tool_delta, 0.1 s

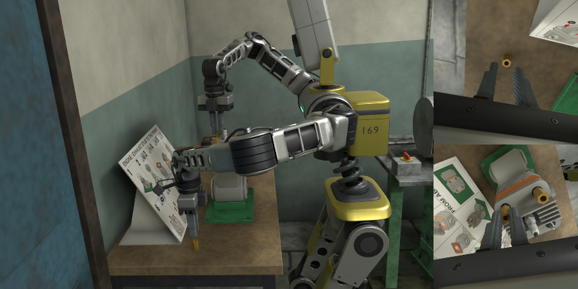R -24 350 1280, 0 100 -1, 93 0 -38, 13. L -109 549 982, 0 100 0, 11 0 99, 25. Base. Camera 616, -2 30 95, 100 8 0

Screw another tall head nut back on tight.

R501500501499501557493 L500500500 B500500500
